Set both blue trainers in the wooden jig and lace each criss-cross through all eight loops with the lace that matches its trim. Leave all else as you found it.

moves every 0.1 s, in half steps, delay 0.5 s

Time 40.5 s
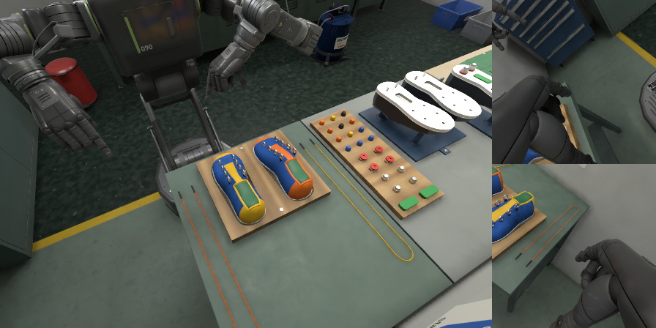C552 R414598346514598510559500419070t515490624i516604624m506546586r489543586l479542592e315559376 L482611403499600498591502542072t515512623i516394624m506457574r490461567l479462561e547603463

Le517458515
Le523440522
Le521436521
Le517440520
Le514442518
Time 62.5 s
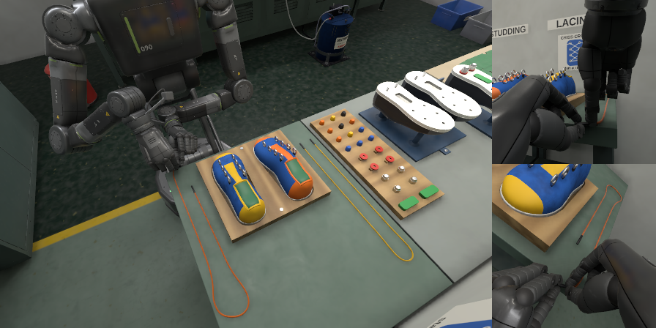C552 R440649363507600505556500417000t513542623i518553625m506544568r490541560l478540555e354640386 L443652368510543410434570526000t514461624i516446625m506456569r490460562l479461556e487653461

hold
R498496499
R497486496t501503499r500500501
R495472491t501499500i500501500m500499502r500500502l500500501
R495462488t501493501i499506501m500499504r499500503l501499503 L500498500
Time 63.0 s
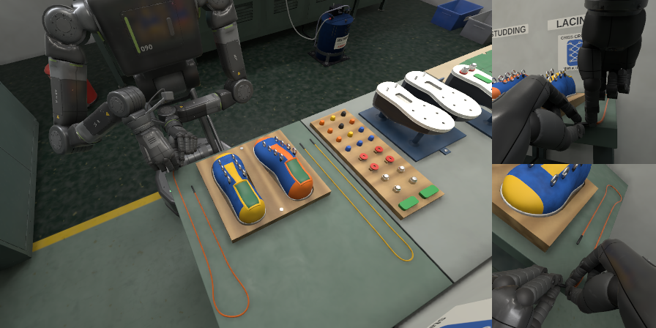C552 R440649363507600505556500417000t514542623i518553625m506544568r490541560l478540555e354640386 L443651368510543410434570526000t514461624i516446625m506456567r490459559l478460554e487653461

R495468491t501489501i499509501m500500505r499501503 L500488500
R496476494i499507500m500500504r500500502l501499503 L503474499
R498470495502502496500t500495500i499503500r500500502l500500502 L504446495503504499500
R501452489503506490500t500499500l500500502 L508422488505510498500e526488479
R501430476504512478500i499500500r500499501 L517408475511524496500e552476467
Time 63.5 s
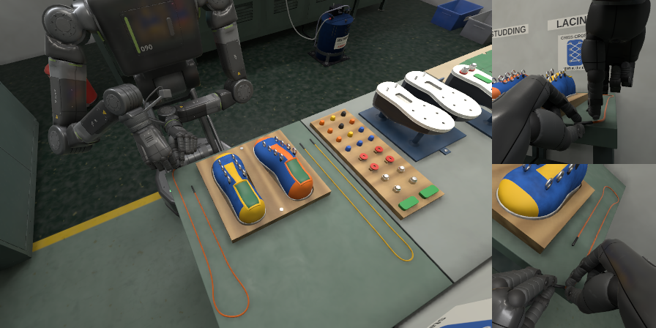C552 R439645361507600505555500417000t514540624i517555626m506543570r490541562l479540556e355639384 L443651368510543410434570526000t514461624i516445625m506456567r490459559l478460554e487653461

R499420466509518469500t500501500r500499501 L523412462515536492500e572466462
R498436459510522462500 L527436453518542491500e586456464
R497462456509524460500 L529458450519546489500e595446466
R496486458509524460500 L528480451520544492500e595438471
R496498462510522462500 L526490457517540493500
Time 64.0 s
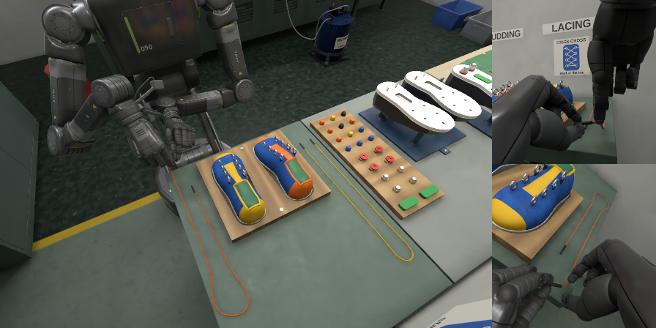C552 R438634358515599506552498415006t514532624i516562626m506543574r490541565l479539560e357636381 L444637365503547412437569534000t514461624i516445625m506456567r490459559l478460554e492650457

R500500473506516474500 L517496470513528495500
R500500487503510486500 L511498483508516497500
R500498496501504494500 L505498494503508499500
Rt501501500
Lt502494498m500500499r500499499l500499499
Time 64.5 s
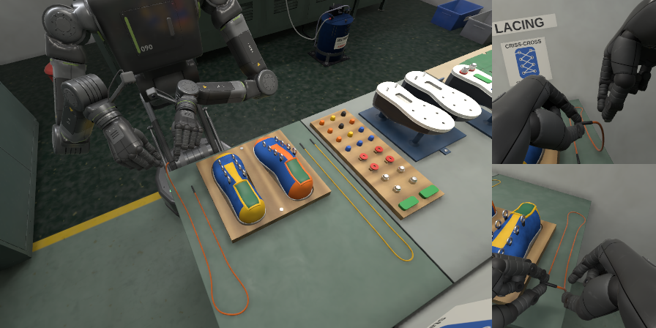C552 R439625348548587508532491406005t514532624i516562626m506543574r490540566l479539560e355640387 L450628353477561424461566565000t514461624i516445625m506456567r490459559l478460554e514637449

hold
hold
hold
hold
R502498501 L499500502
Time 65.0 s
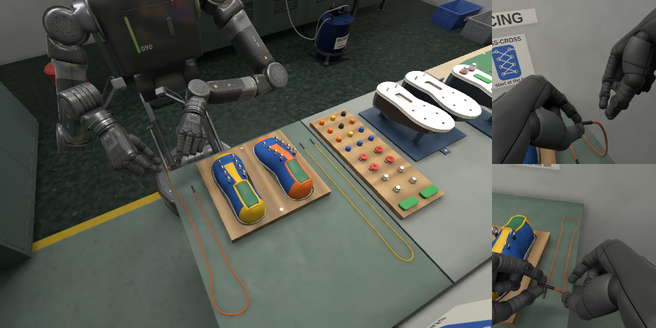C552 R439625345554584508528491404004t515533624i516562626m506543574r490540566l479539560e354642390 L451628351472564428468564570000t515461624i516445625m506456566r490459559l478459553e519633448

hold
hold
hold
B500503500
B499513500
B498526501
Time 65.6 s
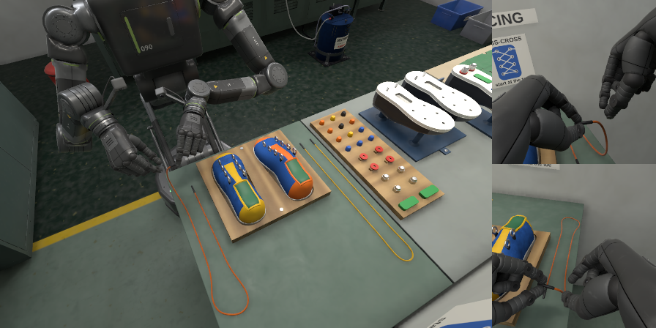C552 R439625345554584507528491404004t515533624i516562626m506543574r490540566l479539560e354642389 L451628351472564428467564570000t515461624i516445625m506456566r490458558l478459553e519633448

B498540501
B497551502
B497559502
L499498502 B496563502
B497564501
B496561501
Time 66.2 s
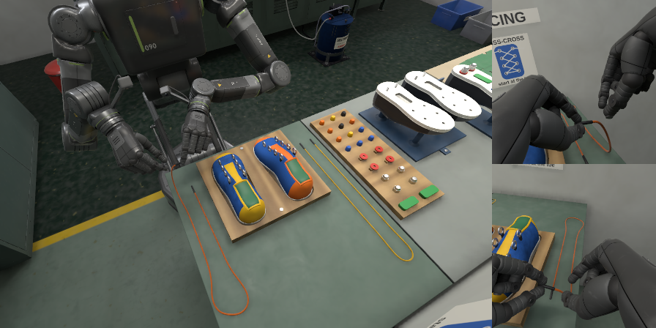C552 R447625350555583508528491404004t515533624i516562626m506543574r490540566l479539560e363642394 L459628355472564428467564570000t515461624i516445625m506456566r490458558l478459553e527633453

B497556502
B497547502
B498535501
B499521500
hold
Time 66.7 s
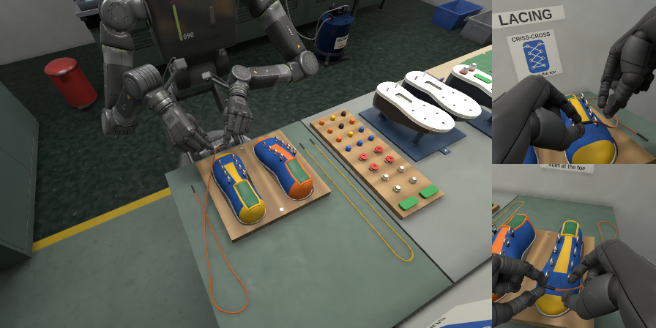C552 R476625366554584508528491405004t515533624i516562626m506543574r490540566l479539560e391642409 L488628372472564428467564569000t515461624i516445625m506456566r490458558l478459553e555633469

hold
hold
hold
hold
hold
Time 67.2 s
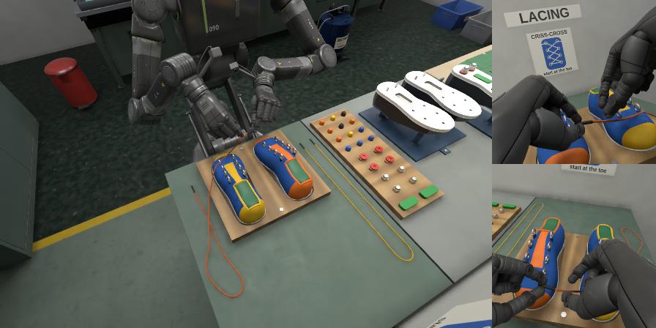C552 R491625374554584508529491405004t515533624i516562626m506543574r490540566l479539560e405642417 L503628380472563428466564569000t515461624i516445625m506456566r490458558l478459553e569633477

hold
hold
R505502503497504505500
R513504506496506509500
R521508511493508510500
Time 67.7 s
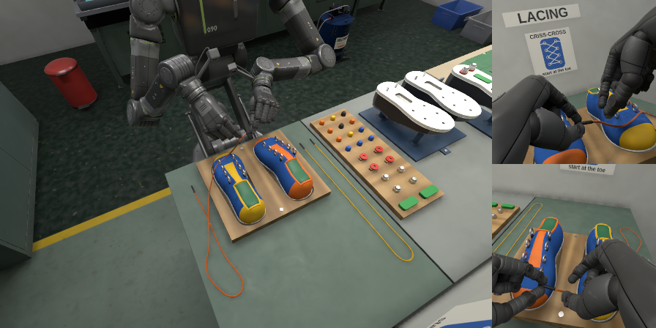C552 R490625374554584508529491405004t515533624i516562626m506543574r490540566l479539560e405642417 L502628379473564428467564569000t515461624i516445625m506456566r490458558l478459553e568633477

R527512513493508510500
R525512513496506507500
R520508510
R511506505
R507504504
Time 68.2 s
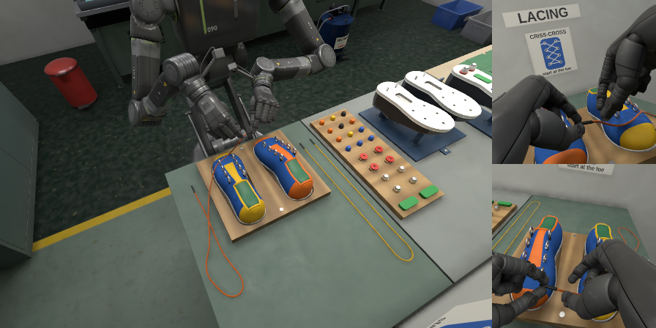C552 R492626374550586504526489404004t515533624i516562626m506543574r490540566l479539560e408642416 L502628379473564428467564569000t515461624i516445625m506456566r490458558l478459553e568633477

hold
hold
R499498502
hold
hold
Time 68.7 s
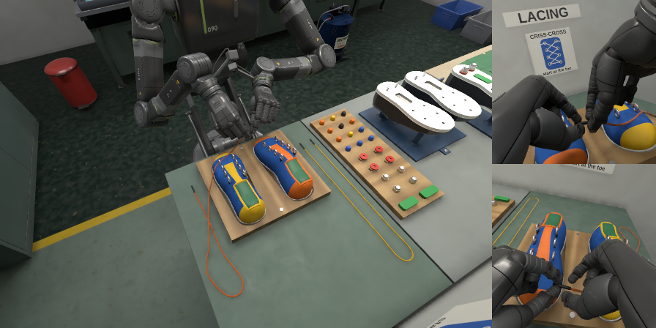C552 R496629376548588501523489403004t515533624i516562626m506543574r490540566l479539560e412643416 L502628379473564428467564569000t515461624i516445625m506456566r490458558l478459553e568633477

hold
Rt500502500i500497500
Rt500504500i501495500
hold
Rt500504500i501495500
Rt500504500i500495500
Ri500495499
Rt500502499
Rt500508498i501492497m500500497r500500498l500500498
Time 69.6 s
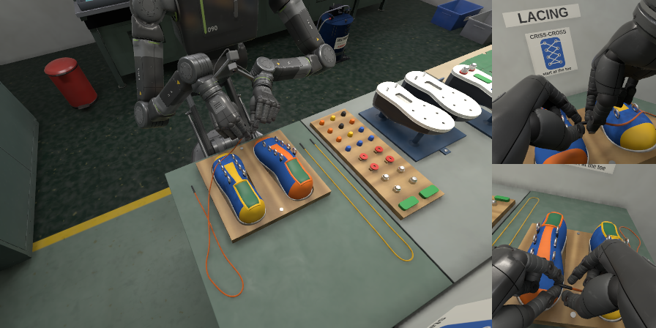C552 R496629376548588501523489403000t515536624i516558626m506543574r490540566l479539560e412643417 L502628379473564428467564569000t515461624i516445625m506456566r490458558l478459553e568633477

Ri501491497r500500497
Rm500500497r500500497l501500497
Rm500500497r500500497
Rm500500497r500500497l501501498
Rm500500497r500500497l500500498 Lt501495499i501507498
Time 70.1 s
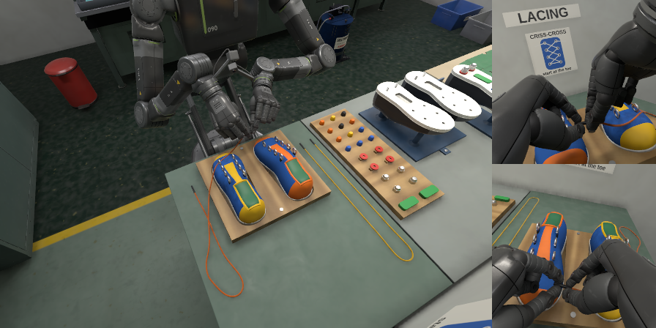C552 R496629376548588501523489403000t515538624i516554626m506543574r490540566l479539560e412643417 L502628379473564428467564569000t515461624i516445625m506456566r490458558l478459553e568633477

hold
Rm500500497r500501498l500501498
hold
Lt500497499i500503499
Lt500499500i500499500
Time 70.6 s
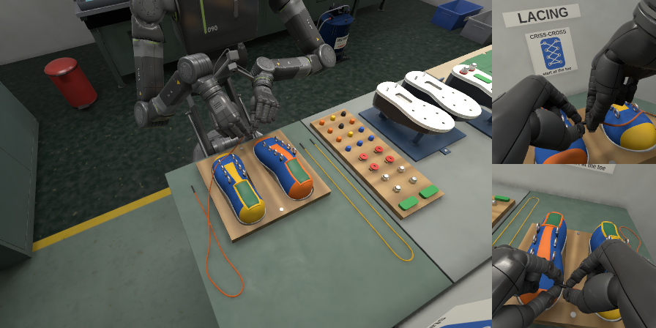C552 R496629376548588501523489403000t515539625i516554626m506544568r490540561l479540555e412643417 L502628379473564428467564569000t515461624i516446625m506456566r490458558l478459553e568633477

Lt500501500
L501496503t500502500i500499500
L506492510t501502500i500498500
R503498499497500501500 L512484520t500503500i499497500
R509500491495498506500 L526482520499498497500t500503500i499496500m500500502r500500502l500500501
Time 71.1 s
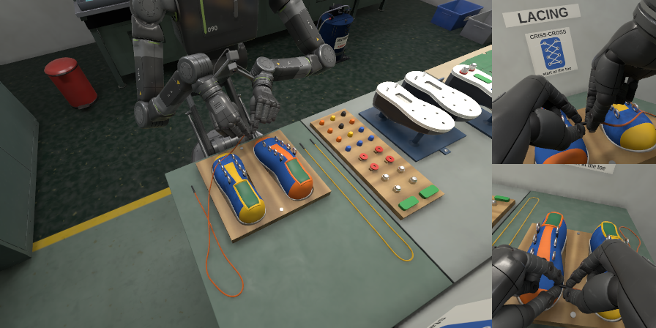C552 R496629376548588501523489403000t515538625i516554626m506544565r490541559l479541553e412643417 L502628379473564428467564569000t515462625i516445626m506456566r490458558l478459553e568633477

R518500478489496512500 L540488509498496495500m500501505r500502503
R522504469485496517500 L552498495499496493500m500501505r500503504l501503503
R522508464485496517500 L555504485497496492500m500500505r500502503l501502504e527482513
R518516473489496512500 L543504486496494494500i500499500m500500502r500500502l500501502e521486508
R511520483 L522502491m500500502r500500502l500500502e509492504
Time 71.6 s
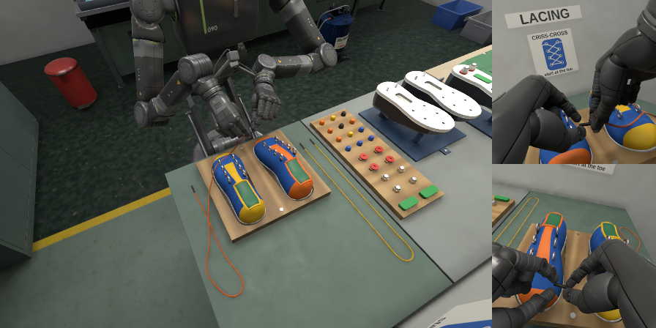C552 R497629375546589500524487404000t515538625i516554626m506544565r490541559l479541553e412643416 L504626382473564428467564569002t515466625i516442625m506456566r490458558l478459553e571632479

R505520494499498497500 L505500498m500500502r500500502l500500502e502498501
R504512500505496487500 L499498502501500498500
R507508504511492479500 Lr500499501l500500502
R507504504515490474500 Lr500499501
R509502504516490472500 Lr500499501
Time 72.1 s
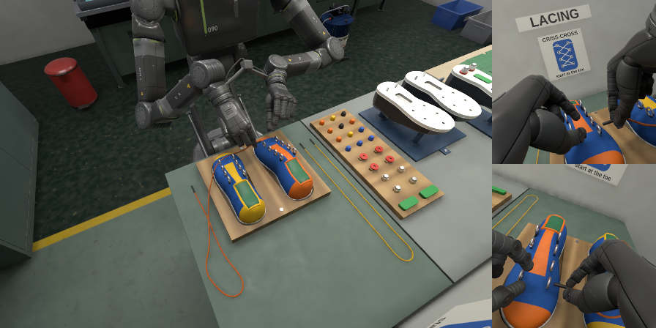C552 R501633368536593493529482406000t515538625i516554626m506544565r490541559l479541553e416640411 L515627379479564426467567566003t515467625i516440625m506457573r490461563l478461557e576629482

R509500504517490471500
R509500504515492474500
R504498504513494479500
R503498504507496486500
hold
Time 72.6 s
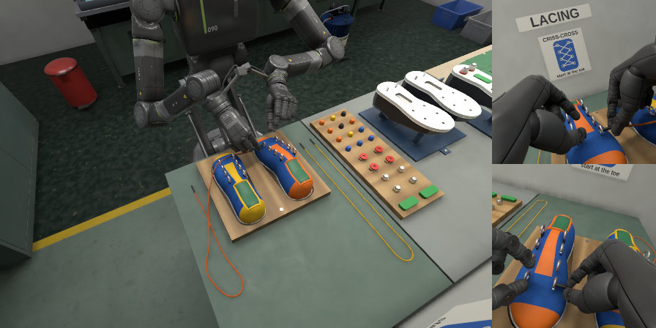C552 R504635368551586504532485407000t515538625i516554626m506544565r490541559l479541553e412643416 L515627379480564426468567567004t515467625i516440625m507457574r490460565l478461560e576629482

hold
hold
hold
hold
L499496502
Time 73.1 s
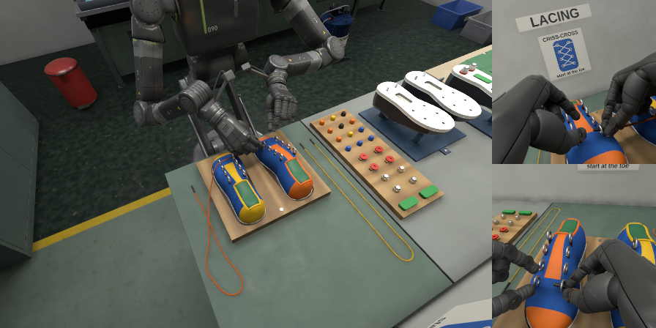C552 R506635369564576514535488407000t515538625i516554626m506544565r490541559l479541553e409644419 L515627379480564426468567567004t515467625i516440625m507457574r490460566l478461560e576629482

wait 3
R499498502502498496500 L498500499505498503500
R500498500501498494500 L497500496513496506500
R498500499501498494500 L496502491521494511500
L494506486529492513500
R499498502 L493508483533490514500
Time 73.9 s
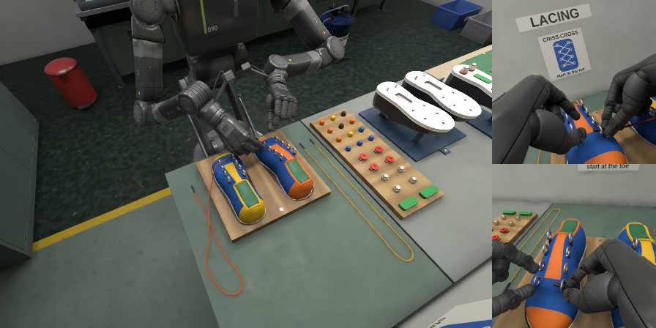C552 R506635369564576514535488407000t515538625i516554626m506544565r490541559l479541553e409644419 L515627379480564426468567567004t515467625i516440625m507457574r490460566l478461560e576629482

L492510485534492513500
L492508485532492512500
L492508485529492513500e482482455
L491508487521494508500
L493508487512496504500
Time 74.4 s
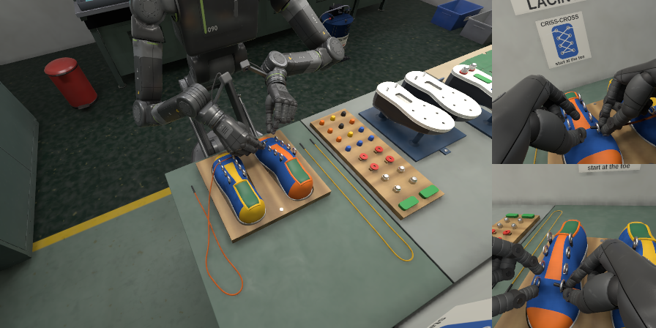C552 R506635369566573516536488407000t515538625i516554626m506544565r490541559l479541553e408645420 L514628377478574437460552575004t515467625i516440625m507457574r490460566l478461560e574627474

L495506493
L497502496
hold
hold
hold
